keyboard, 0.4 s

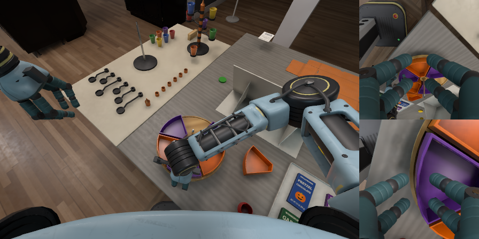R 14 570 133, 4 100 6, 26 -7 96, 24, tips 19 -20 131, 19 20 131, -19 20 131, -19 -20 131. L -299 321 240, 26 97 -1, 0 1 100, 17, tips 18 16 131, 19 -16 131, -19 -16 131, -19 16 131. Base. Head 0 57. Camera 659, 0 84 54, 100 0 0

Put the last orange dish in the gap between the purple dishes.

R> d77 r24 w23 k1 q22
